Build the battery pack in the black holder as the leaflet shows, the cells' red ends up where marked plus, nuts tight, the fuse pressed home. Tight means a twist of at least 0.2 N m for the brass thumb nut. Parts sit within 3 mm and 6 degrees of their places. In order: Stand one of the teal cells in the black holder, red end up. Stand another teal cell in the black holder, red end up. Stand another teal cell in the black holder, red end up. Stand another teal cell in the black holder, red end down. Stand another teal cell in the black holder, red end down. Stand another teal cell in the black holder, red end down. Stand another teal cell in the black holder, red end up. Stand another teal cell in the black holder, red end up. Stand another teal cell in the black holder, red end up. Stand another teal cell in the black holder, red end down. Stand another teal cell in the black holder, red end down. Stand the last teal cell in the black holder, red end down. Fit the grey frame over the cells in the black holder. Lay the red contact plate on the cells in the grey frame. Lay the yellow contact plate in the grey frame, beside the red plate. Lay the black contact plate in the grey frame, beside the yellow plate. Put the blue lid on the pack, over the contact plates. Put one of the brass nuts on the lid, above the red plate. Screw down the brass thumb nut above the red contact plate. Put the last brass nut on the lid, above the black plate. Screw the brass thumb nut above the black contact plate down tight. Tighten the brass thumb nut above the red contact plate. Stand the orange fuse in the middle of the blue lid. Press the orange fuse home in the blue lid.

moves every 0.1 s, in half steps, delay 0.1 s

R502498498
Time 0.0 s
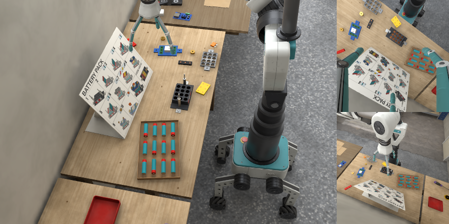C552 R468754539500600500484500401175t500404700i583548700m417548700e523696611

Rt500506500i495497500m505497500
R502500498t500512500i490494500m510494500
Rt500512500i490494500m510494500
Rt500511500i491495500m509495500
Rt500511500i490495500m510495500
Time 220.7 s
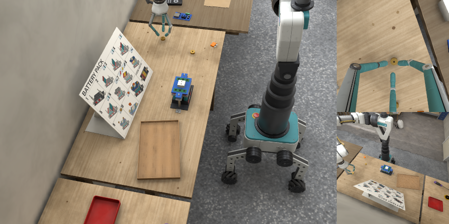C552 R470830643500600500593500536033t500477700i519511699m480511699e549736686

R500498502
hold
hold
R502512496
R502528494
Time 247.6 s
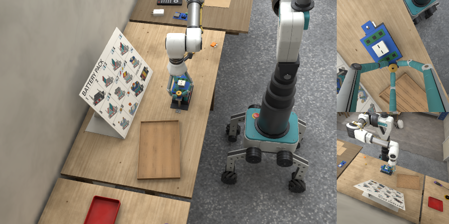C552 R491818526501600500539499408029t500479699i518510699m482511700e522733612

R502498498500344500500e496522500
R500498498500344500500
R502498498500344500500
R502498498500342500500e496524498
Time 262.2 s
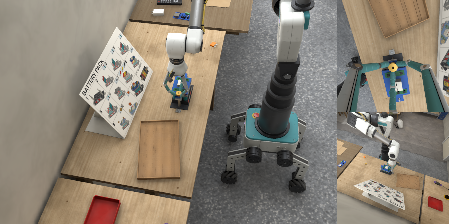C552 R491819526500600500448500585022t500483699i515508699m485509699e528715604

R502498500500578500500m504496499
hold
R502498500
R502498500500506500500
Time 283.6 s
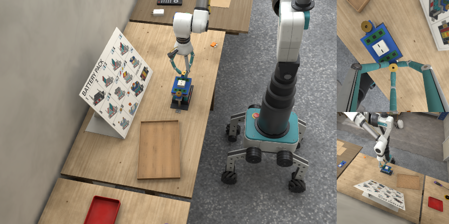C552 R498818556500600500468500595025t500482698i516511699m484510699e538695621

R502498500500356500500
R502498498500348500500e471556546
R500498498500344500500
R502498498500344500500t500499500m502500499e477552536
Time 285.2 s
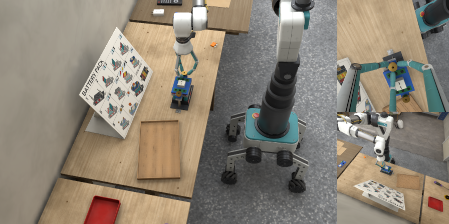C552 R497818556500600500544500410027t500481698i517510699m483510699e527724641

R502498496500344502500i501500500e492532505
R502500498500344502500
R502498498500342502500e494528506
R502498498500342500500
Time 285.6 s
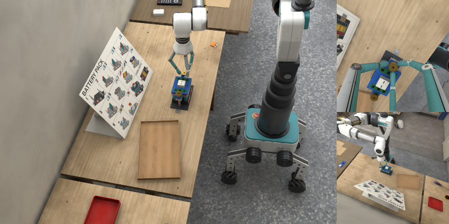C552 R497818556500600500599500487029t500479699i518510699m482510700e525729642

R502498498502342500500e496522504
R502498498500346500500
R502498498500360500500e498516506
R504498498500380500500t500503500i498499500m503498500
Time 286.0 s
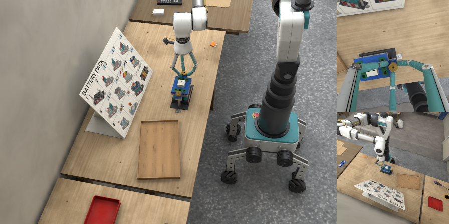C552 R497818556500600500573500569029t500479699i518510699m482510700e525733642

R502498498500420502500t500502500m503498499
R502498498500464500500t500504499i495497499m506497498
R502498498500514500500t500501500i498498500m501499500
R502498498500554500500t500503499i496497499m505498499
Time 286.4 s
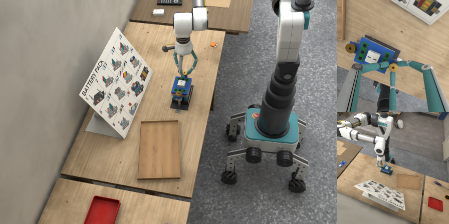C552 R498818556500600500530500595025t500482699i517510699m484509699e525735643

R502498498500596500500t500503499m505497499e502486496
R502498498500626500500t500504499i495498498m505497498
R502498498500644500500m504496498e504476494
R502498498500652500500
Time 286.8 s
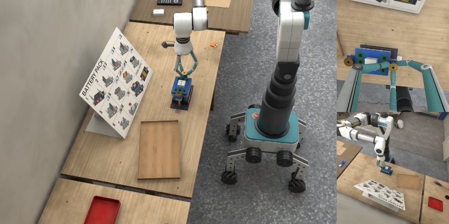C552 R497818556500600500566500575022t500484699i517508699m486509699e525733643

R502498498500656500500i494500499m504496499e503476492
R502498498502658500500
R502498498500658500500t500503499e506472494
R502498498500658500500
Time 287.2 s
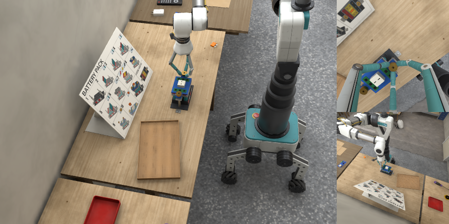C552 R497818556500600500600500499022t500484699i517508699m486509699e525729642

R502498498500656500500
R502498498500656500500e505474492
R502498498500656500500
R504498498500658500500e509464489
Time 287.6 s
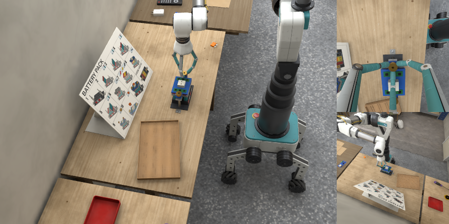C552 R497818556500600500563500422022t500483699i516508699m486509699e526725641

R504498498500658500500
R504498498500658500500e509466487
R502498498500658500500e511462483
R504498496500656500500
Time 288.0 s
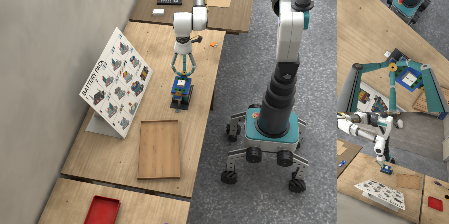C552 R497818556500600500491500400022t500483699i516508699m485508700e528719639

R502498496500656500500e512460479
R502498496500656500500
R502498498500658500500e516456477
R502498498500658500500
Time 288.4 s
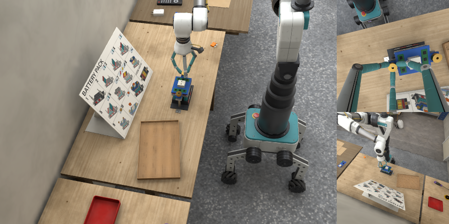C552 R498818556500600500412500453022t500483699i515508699m485509700e530712635

R502498496500658500500e520452468
R502498496500658500500
R502498496500658500500e523452460
R502498498500654500500
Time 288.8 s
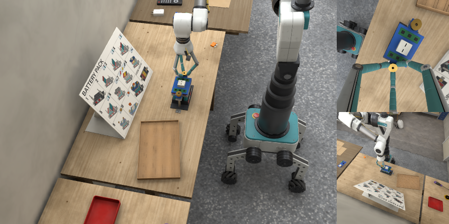C552 R498818556500600500408500538022t500484699i515509699m485509700e533705630

R502498498500640502500t500502500i496498499m506495498e529450456
R502496498500620502500
R502498498500582502500
hold
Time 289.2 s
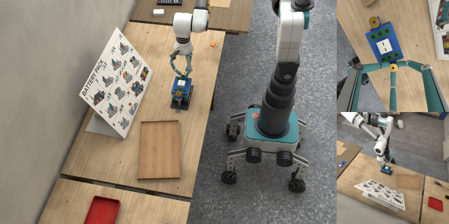C552 R498818556500600500463500593022t500484699i516509699m485510700e537697623

R502498498500518500500i495499499m505495498
Rt500501500i496499499m504495498
hold
hold
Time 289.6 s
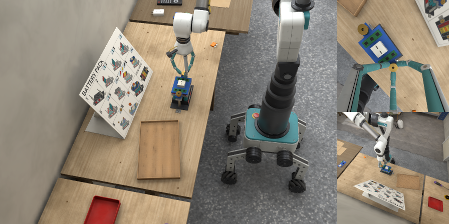C552 R498818556499600500482500598022t500484699i516509700m485510700e539695621

R502498496500498500500i498500499m502498499
R502498496500492500500t500501500i500501500m500501500
R502498498500468500500t500499500i501500500m499500500
R502498498500440500500t500498500i501500500m499500500
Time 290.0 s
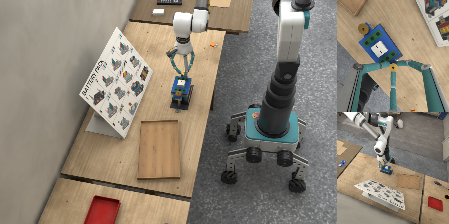C552 R498818556500600500479500598024t500484699i517510700m485511700e538695621

R502498498500402500500t500497500i502501500m498501500e479536536
R502500500502374500500
R502498500500356500500t500498500e471554544
R502500500500348500500m499500500
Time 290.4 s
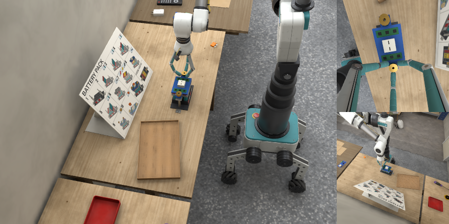C552 R498818556500600500439500579028t500481699i519510700m483511700e536700626

R500498500500346500500t500499500i499500500m500499500e475554540
R502500498500344500500t500499500
R502498498500344500500e480550530
R502500498500344500500
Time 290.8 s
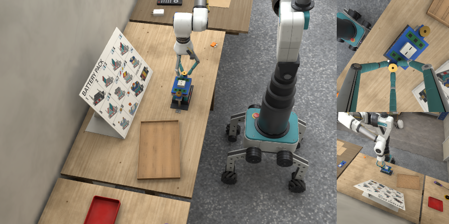C552 R498818556500600500400500495029t500479699i518510700m482511700e532708633

R500498500500344500500e486542523
R500498498500342500500
R500498498500342500500
R502500498500342502500e487542515
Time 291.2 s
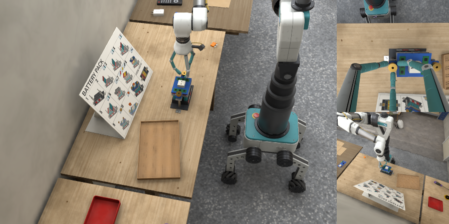C552 R498818556500600500432500427029t500479699i518510700m482511700e529715637

R502500498500344502500
R502498498500344502500e489536513
R500496498500344500500
R500498498502342500500e493530511
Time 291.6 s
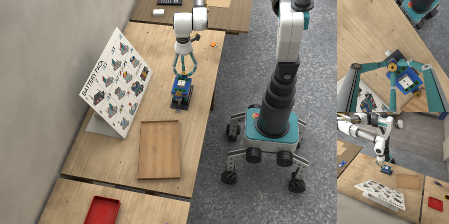C552 R497818556500600500523500403029t500479699i518510700m482511700e527722640

R502500496500342500500
R502500496500342500500e495526508
R502500496500344500500
R500500498500344502500
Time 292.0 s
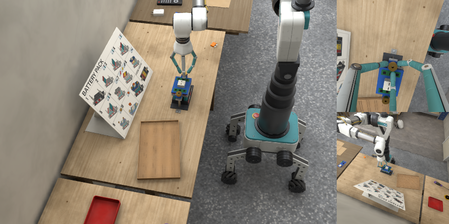C552 R498818556501600500590499456029t500479699i518510700m482511700e526727641

R502498498500344502500e494530506
R504498498500342502500
R502498498500342500500e496522504
R502498498500346500500
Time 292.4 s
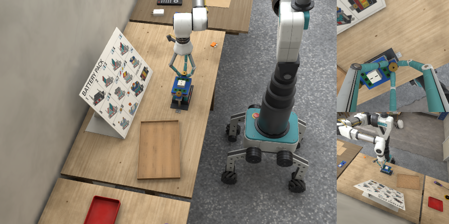C552 R497818556500600500591500541029t500479699i518510700m482511700e525732642

R502498498500360500500
R502498498500380500500t500503500i497499500m503498500e498514502
R502498498500420500500t500503500i496498499m504497499
R502500498500464500500t500504499i494496498m506496498
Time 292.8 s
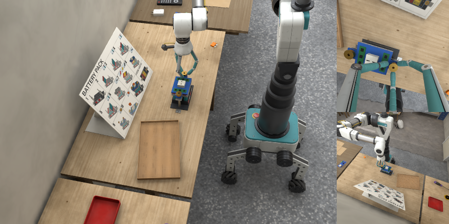C552 R497818556500600500538500593026t500481699i517510700m484510700e524735643

R502500498500514500500t500501500i498499500m502499500
R502498498500554502500t500503499i495497499m505497499
R502498498500596502500e502488500
R502498498500626500500m505496498
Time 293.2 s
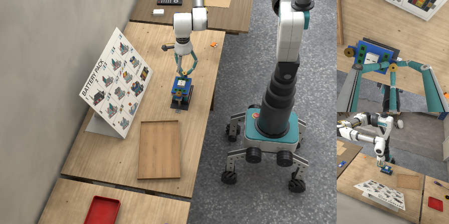C552 R497818556500600500539500592023t500483699i516509700m485509700e525735643

R502498498500644500500i494499498e504478498
R502498498500652500500
R502498498500656500500e503476492
R502498498500658500500i494500498
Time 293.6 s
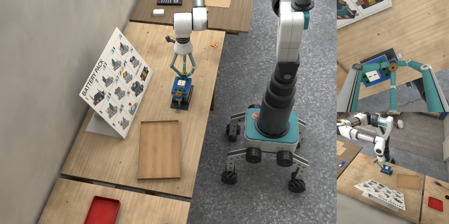C552 R497818556500600500595500531022t500483699i516508699m486509699e525732642

R502498498500658500500m504496498e503478492
R502498498500656500500e506472494
R502498498500656500500
R502498498500656500500e506472494
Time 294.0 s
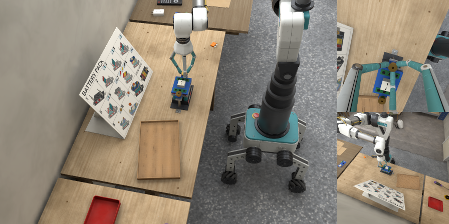C552 R497819556500600500585500447022t500483699i516508699m486508699e526728641

R502498498500658500500i494501499
R502498498500658498500e507468487
R502498498500658500500
R502498496500658500500
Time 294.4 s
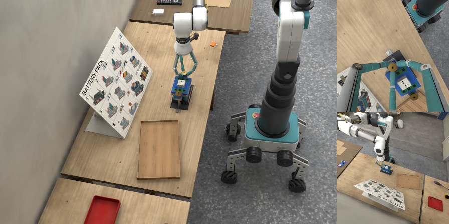C552 R498819556500600500513500401022t500483699i515508699m485508699e527723640

R502498498500658500500e509466485
R502496496500656500500
R502498498500656500500e512458479
R502498496500656500500
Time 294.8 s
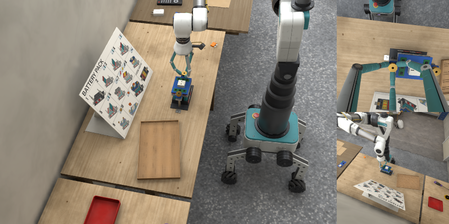C552 R498819556500600500432500427022t500483699i515509699m485508699e528717637

R502498498500658500500e516456479
R502496498500658500500
R502496498500658500500e518454469
R502498498500658500500
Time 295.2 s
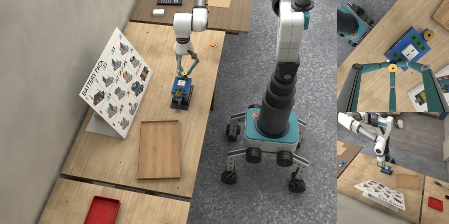C552 R498819556500600500400500506022t500483699i514509699m484508699e531710633

R502498496500658502500
R502498496500654502500e525450458
R502496498500640500500
R502496498500620500500
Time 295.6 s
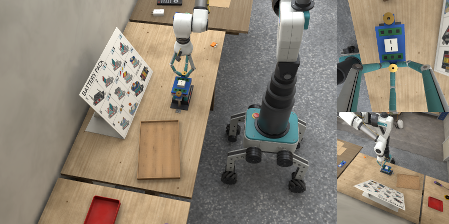C552 R497819556500600500440500580022t500483699i514509699m484509699e534702628

R502498498500582500500
Rm505495498
R502498498500518500500
hold
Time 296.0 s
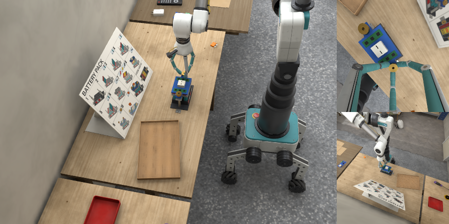C552 R497819556500600500481500598022t500484699i515510699m485509699e537697623

Rm506495498
hold
Rt500501500i497499499m503498499
R504496498502496500500t500501500i499500500m499500500
R504496498502480500500t500499500i501501500
R504498498500456500500t500498500i501501500m498501500e491514513
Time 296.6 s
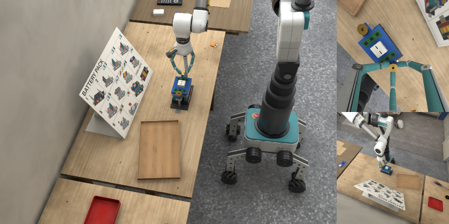C552 R498819556500600500481500598023t500483699i516510699m484509699e537697623

R502498498500422500500i501501500
R502498500500388500500
R502498498500364500500t500499500i501500500e475548544
R502500500500350500500t500499500
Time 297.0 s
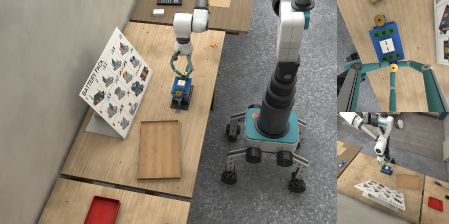C552 R498818556500600500447500585026t500481699i517511699m482510699e535700626

R502498498500346500500t500498500e477552538
R502498498500344500500i501500500
R500498498500344500500e482548533
R500498500500344500500
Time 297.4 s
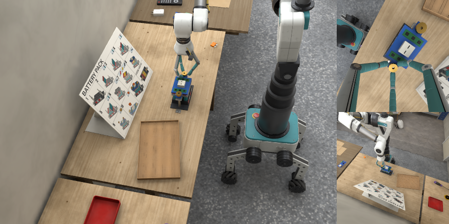C552 R498818556500600500400500506029t500479699i518511700m482510699e531708633

R500498500500344500500e486542523
R502498498500342500500
R502500498500342500500
R502500498500342500500e487544519
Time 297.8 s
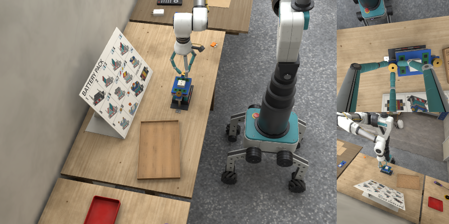C552 R498818556500600500432500427029t500479699i518511700m482510699e529715637

R500500498500344500500
R500498498500344500500e489536513
R500496498500344500500
R502498498500344500500e492530507
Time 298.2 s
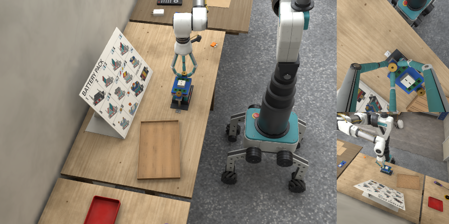C552 R497818556501600500513500401029t500479699i518511700m482510699e527722640

R502500496500344500500
R500500496500342502500e495526508
R502498496500342502500
R502498498500342500500
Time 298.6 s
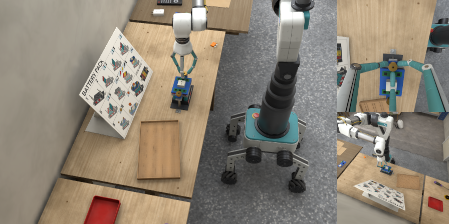C552 R497819556501600500585499447029t500479699i518511700m482510699e526727641

R502498498500344500500e494528504
R502498498500344500500
R502498498500344500500e496522504
R504498498500342500500
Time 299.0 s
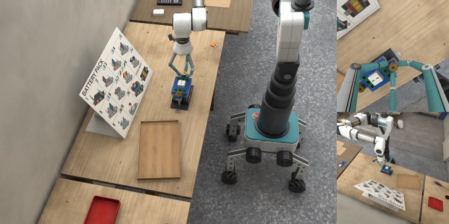C552 R497819556501600500598499520029t500479699i518511700m482510699e525731642

R502498498500350500500e496522502
R502498498500366500500
R502498498500400502500t500504500i497498500m503498500
Rt500503499i495496498m505497498
